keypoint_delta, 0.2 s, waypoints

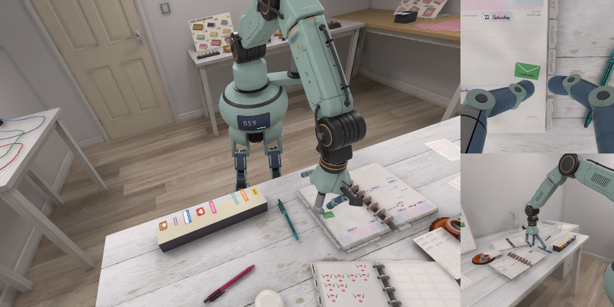R 192 538 405, 0 100 1, -97 0 23, 81, tips 0 -12 147, 19 11 147, -96 55 128. Base. Camera 1353, -9 62 78, 99 14 0

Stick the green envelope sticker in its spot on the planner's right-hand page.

R497508498515495502507505508t500500500i500500500m499501498 B500500500
